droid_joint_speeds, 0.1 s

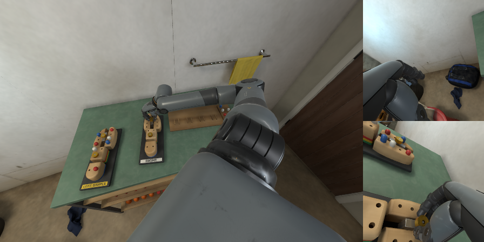R joints 10 78 -32 116 56 -41 22, 535 -328 76, -2 -1 -100, 94 35 -2, 17, tips 17 29 123, 25 62 124, 6 63 125, -13 41 59. L joints -10 63 45 133 75 -98 20, 415 444 356, 0 0 -100, -100 0 0, 96, tips 17 13 122, 29 -106 123, 6 -107 125, -18 -107 121. Torso joints 658. Base. Head -52 50. Camera 98 -60 628, 39 -51 -77, -79 -61 0

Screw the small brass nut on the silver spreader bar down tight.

[-0.06, -0.70, 0.04, 0.12, -1.45, -1.40, 2.08, 0.98, 0.000, 0.000, 0.000, 0.000, 0.000, 0.000, 0.000, 0.000, 0.000, -0.001, 0.009, -0.015, 0.00, 0.00, -0.01, -0.01, 0.00, 0.01, -0.01, 0.00, 0.000, 0.000, 0.000, 0.000, 0.000, 0.000, 0.000, 0.000, 0.000, 0.000, 0.000, 0.000, 0.001, 0.000, 0.000, 0.00, 0.00, 0.00]
